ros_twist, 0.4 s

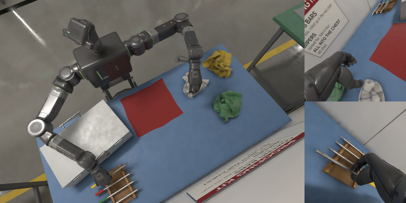R 610 -292 914, 0 0 -100, 100 5 0, 4, tips 14 35 124, 24 53 125, 6 54 125, -10 42 56, -22 41 51. L 383 401 1042, 0 -1 -100, -91 42 0, 60, tips 15 -9 124, 21 -84 126, 4 -85 125, -12 -85 122, -27 -83 111. Base. Camera 741 12 2019, -36 13 -92, 47 88 -6

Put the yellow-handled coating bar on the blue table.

right_twist: {linear: {x: -0.013, y: 0.097, z: 0.043}, angular: {x: 0.00, y: 0.00, z: 0.00}}
right_gripper: {position: 0.000}
right_thumb: {thumb_x: 0.000, thumb_y: 0.000, thumb_z: 0.000}
right_index: {index_x: 0.000, index_y: 0.000, index_z: 0.000}
right_middle: {middle_x: 0.000, middle_y: 0.000, middle_z: 0.000}
right_ring: {ring_x: 0.000, ring_y: 0.000, ring_z: 0.000}
right_little: {little_x: 0.000, little_y: 0.000, little_z: 0.000}
left_twist: {linear: {x: 0.000, y: 0.000, z: 0.000}, angular: {x: 0.00, y: 0.00, z: 0.00}}
left_gripper: {position: 0.060}
left_thumb: {thumb_x: 0.000, thumb_y: 0.000, thumb_z: 0.000}
left_index: {index_x: 0.000, index_y: 0.000, index_z: 0.000}
left_middle: {middle_x: 0.000, middle_y: 0.000, middle_z: 0.000}
left_ring: {ring_x: 0.000, ring_y: 0.000, ring_z: 0.000}
left_little: {little_x: 0.000, little_y: 0.000, little_z: 0.000}
cmd_vel: {linear: {x: 0.000, y: 0.000}, angular: {z: 0.000}}
